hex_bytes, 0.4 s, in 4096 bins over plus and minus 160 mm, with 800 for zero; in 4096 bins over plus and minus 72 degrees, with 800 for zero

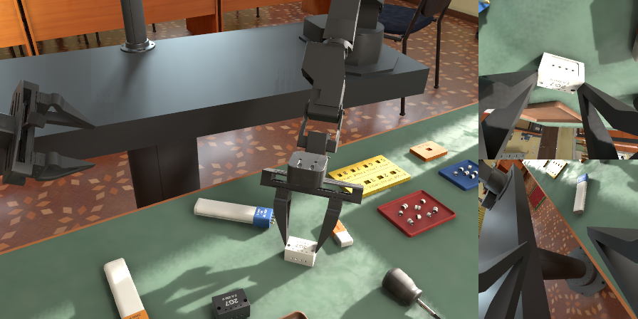R -232 354 561, 76 52 39, 15 44 -88, 66. L 93 485 487, -16 86 -48, 95 -1 -32, 44. Camera 514, 0 56 83, 100 1 0

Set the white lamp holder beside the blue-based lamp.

8008008008008008000008017CB80180E80481D678
